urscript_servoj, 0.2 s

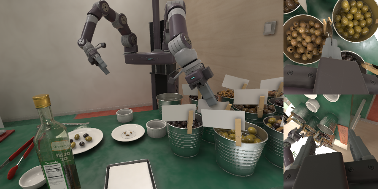R joints 3 33 22 96 62 56 -14, 456 -45 270, -3 73 -68, -61 -55 -57, 72. L joints 30 63 12 56 139 -45 -87, 507 565 179, -7 50 -86, 100 8 -4, 0. Torso joints 769. Camera 1052 690 376, -75 -60 -29, -61 79 -7
servoj([0.0512, 0.5677, 0.3795, 1.6704, 1.0752, 0.9774, -0.2504]) # right
rq_move(58) # right
servoj([0.5189, 1.0910, 0.2148, 0.9723, 2.4203, -0.7932, -1.5204]) # left
rq_move(254) # left
set_torso([0.769])

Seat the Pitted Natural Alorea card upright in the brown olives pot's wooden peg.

servoj([0.5370, 1.1212, 0.1754, 0.9406, 2.5052, -0.8266, -1.6093]) # left
rq_move(255) # left
